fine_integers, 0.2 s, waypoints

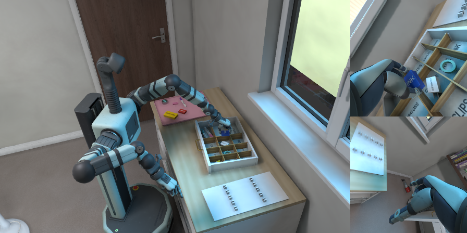R 440 -332 992, 1 0 -100, 97 -25 1, 61, tips 13 -11 103, 12 90 104, 5 37 62, -8 34 55. L 614 269 860, 2 0 -100, -98 -20 -2, 29, tips 14 -11 105, 13 -68 105, 6 -37 53, -8 -36 47. Base. Camera 742 -1071 2025, -25 76 -60, 96 25 -9
44049,-33242,99175,24806,19228,110,6105,1264,-1057,10322,1248,8950,10359,528,3665,6201,-826,3364,5538,61449,26895,85984,-24260,19747,-141,2907,1356,-1121,10455,1273,-6840,10543,553,-3737,5309,-817,-3562,4733,0,0,0

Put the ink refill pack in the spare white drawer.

44057,-33233,99172,24808,19231,113,6098,1270,-1020,10330,1254,8946,10362,530,3666,6192,-829,3414,5496,63195,22079,86021,-23469,20687,-126,1359,1438,-2326,10332,1347,-5668,10443,554,-3746,5312,-816,-3571,4735,-5,-1,-1
